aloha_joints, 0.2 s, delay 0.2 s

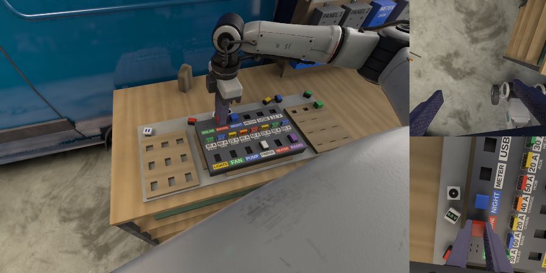R joints 77 53 -81 102 -98 90 -29, 461 -264 68, 0 0 -100, -98 21 0, 21. L joints 121 79 -92 111 -73 114 -133, 348 401 276, 0 0 -100, 20 -98 0, 128. Torso joints 285. Base. Head -28 54. Camera 133 -34 505, 53 -28 -80, -47 -88 0
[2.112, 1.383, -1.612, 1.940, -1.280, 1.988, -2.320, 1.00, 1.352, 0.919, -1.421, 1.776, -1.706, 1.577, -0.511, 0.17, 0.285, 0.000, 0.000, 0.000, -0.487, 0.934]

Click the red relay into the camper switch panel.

[2.110, 1.372, -1.614, 1.930, -1.280, 1.989, -2.319, 1.00, 1.317, 0.912, -1.440, 1.757, -1.731, 1.535, -0.521, 0.00, 0.284, 0.000, 0.000, 0.000, -0.488, 0.933]
